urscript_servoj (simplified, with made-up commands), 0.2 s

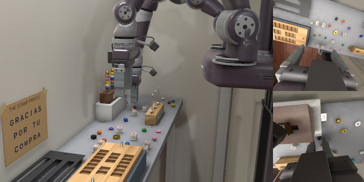R joints 2 51 18 98 -1 14 -3, 441 -201 45, -1 0 -100, 4 -100 0, 26. L joints 16 16 24 110 0 29 -16, 386 282 206, 0 0 -100, 0 -100 0, 94. Torso joints 775. Base. Camera 183 1201 424, 17 -96 -23, -98 -18 2
right: servoj([0.0308, 0.8871, 0.3128, 1.7056, -0.0117, 0.2406, -0.0607])
right: rq_move(183)
left: servoj([0.2799, 0.2821, 0.4264, 1.9190, -0.0004, 0.5143, -0.2796])
left: rq_move(0)
set_torso([0.775])
set_base([0.000, 0.000, 0.0000])

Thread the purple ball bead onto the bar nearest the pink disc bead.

right: servoj([0.0355, 0.9351, 0.3244, 1.6738, -0.0175, 0.2125, -0.0601])
